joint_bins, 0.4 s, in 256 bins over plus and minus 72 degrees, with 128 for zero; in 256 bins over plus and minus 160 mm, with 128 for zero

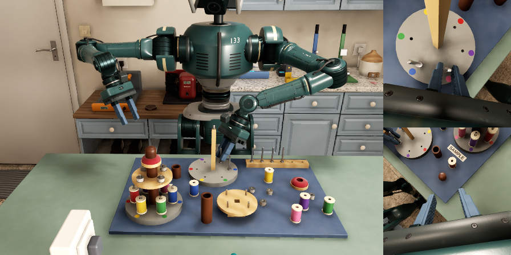R joints 116 91 -113 124 -77 67 -24, 382 -313 190, 27 39 -88, 82 -57 -1, 45. L joints 86 32 -111 118 -124 46 40, 396 5 53, 25 -43 -87, -86 -50 0, 18. Torso joints 466. Base. Camera 1435 -66 643, -91 -3 -42, -3 100 -1

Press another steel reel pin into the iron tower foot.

128 128 128 128 128 128 128 105 132 129 127 131 131 128 129 41 129 128 128 128
